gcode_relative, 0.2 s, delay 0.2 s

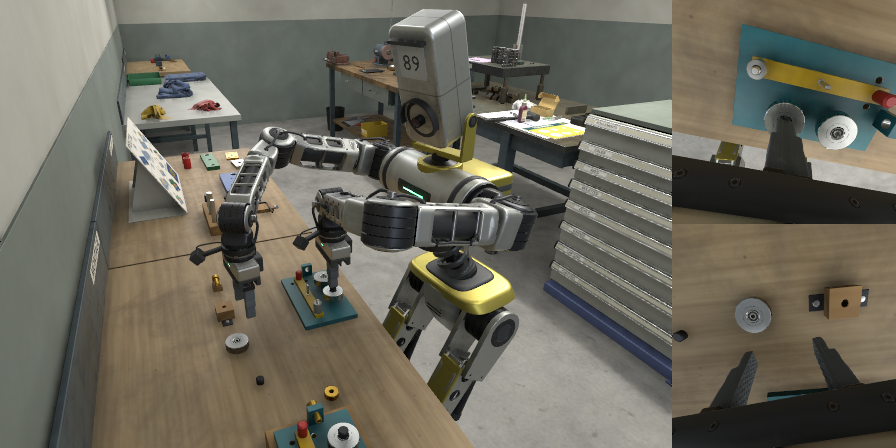R 516 -54 81, 0 0 -100, 0 -100 0, 64. L 297 -51 68, 0 1 -100, -13 -99 -1, 0. Base. Camera 745 778 690, -43 -78 -44, -87 49 0

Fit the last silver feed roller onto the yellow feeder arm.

T1 G91 G1 X6.9 Y5.7 Z-7.0
T2 G91 G1 X2.8 Y5.5 Z7.0 A0.0 B0.0 C1.0 S0.0
